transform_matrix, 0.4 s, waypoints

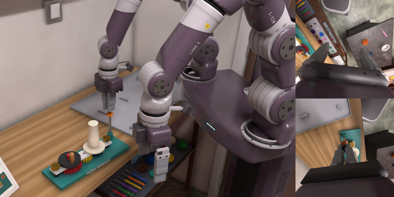R 377 -239 160, 0 0 -100, -48 88 0, 13. L 378 169 233, 0 0 -100, 0 100 0, 94. Base. Camera 623 717 743, -33 -81 -48, -93 36 5
right matrix: -0.876 -0.483 -0.003 0.377 -0.483 0.876 -0.001 -0.239 0.003 0.001 -1.000 0.160; gripper: 0.013
left matrix: -1.000 0.000 -0.002 0.378 0.000 1.000 0.001 0.169 0.002 0.001 -1.000 0.233; gripper: 0.094
base: 0.000 0.000 0.000

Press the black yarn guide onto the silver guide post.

right matrix: -0.876 -0.483 -0.003 0.377 -0.483 0.876 -0.001 -0.239 0.003 0.001 -1.000 0.149; gripper: 0.000
left matrix: -1.000 0.000 -0.001 0.378 0.000 1.000 0.001 0.169 0.001 0.001 -1.000 0.233
